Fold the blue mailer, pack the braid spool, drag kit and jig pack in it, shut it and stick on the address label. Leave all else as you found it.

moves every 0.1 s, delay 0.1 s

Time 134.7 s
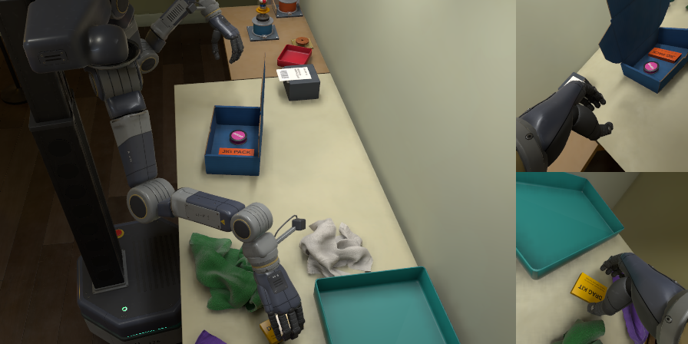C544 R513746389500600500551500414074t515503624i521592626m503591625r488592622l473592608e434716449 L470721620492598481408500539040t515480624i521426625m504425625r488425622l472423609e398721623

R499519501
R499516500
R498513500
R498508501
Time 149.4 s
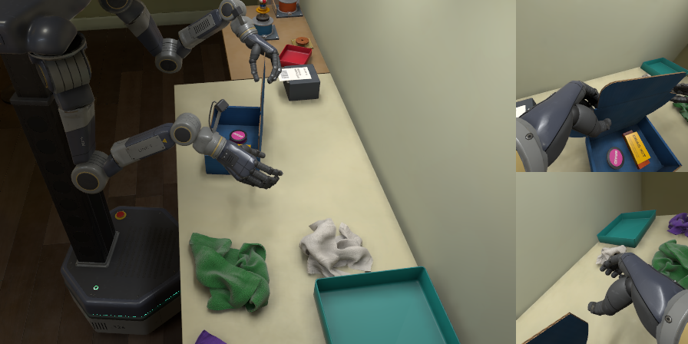C544 R506720484572558539548500412070t515505624i521589625m504589625r487590621l473589609e387729487 L503707567492570429401499511023t515472624i521434625m504434625r488433621l473431609e422720622

Lt500496500i500506500m500505500r500505500l500505500
L499499499501500501500t500496500i500506500m500505500r500505500l500505500
Lt500496500i500506500m500505500r500505500l500505500
L499500500500500500500t500496500i500506500m500505500r500505500l500505500
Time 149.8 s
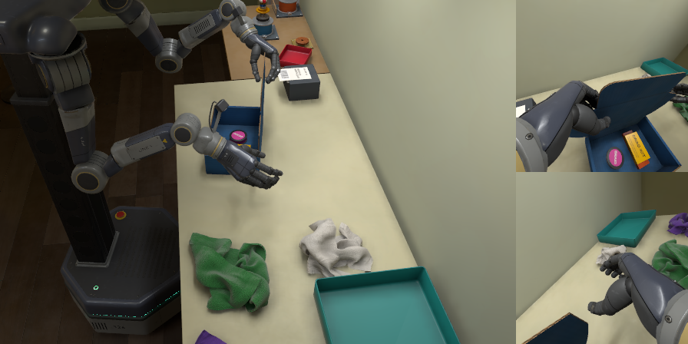C544 R506720484571558539548500412070t515505624i521589625m504589625r487590621l473589609e387729487 L503707566491571430401499511013t515468624i521440626m504439626r488439622l473437609e423720622

R499499502 Lt500496500i500506500m500506500r500505500l500505500
R498499509500499500500 Lt500496500i500506500m500505500r500505500l500505500
R496498516 Lt500496500m500505499r500505500l500505500
R490497516500498500500 Lt500499500m500501500r500506500l500506500
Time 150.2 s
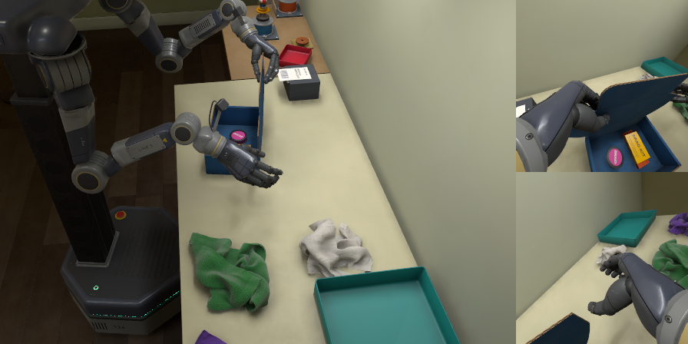C544 R506720486571558540548500412070t515505624i521589625m504589625r487590621l473589609e387729487 L503707566491571430401499511001t515463624i521447626m504446626r488445622l473443609e423720622

R483496512500496500500 Lt501488496i499508497m500503498r500506500l500507500
R480495511500495500500 Lt503477490i498513494m500505497l500505500
R480494513500494500500t502496500 Lt504469484i498516492m500507495r501505498
R483494516501492500500t503494500 Lt505470485i499515493m500506497r501506497l501502499
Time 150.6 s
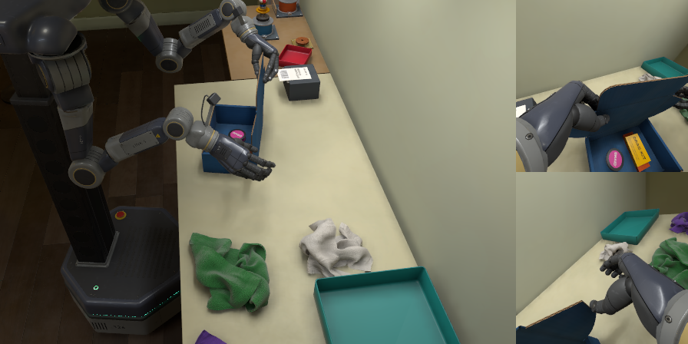C544 R500719491569558543552500415065t513509624i521589625m504589625r487590621l473589609e382730494 L503707566491571430401499511000t514463624i520450625m504449625r487449623l472450610e423720622

R486494520501491500500t505492500 Lt505470486i499516493m501507497r501507497l502503499
R489495522501490500500t506490500 Lm501506498r501506497
R493496523501489500500t507489500 Ll501502499
R496497523501487500500t507492499 Li499518492r502506497
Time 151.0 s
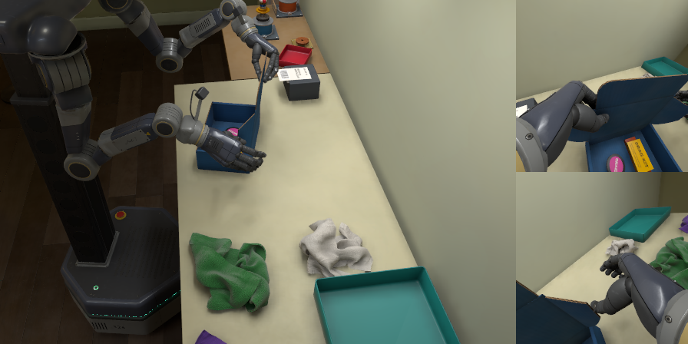C544 R494717498563558551563501422068t512507624i521589625m504589625r487590621l473589609e378730500 L503707567491571430401499511000t515461624i520449626m504449625r487450622l472451609e423720622

R499498522501485500500t503501500i500495500m500496500r500495500l500497500
R502498518501483499500t501503500i500494500m500495500l500496500
R504497513502481499500t500504500m500495500r500495500l500497500
R504497508503480499500t501504500l499501499
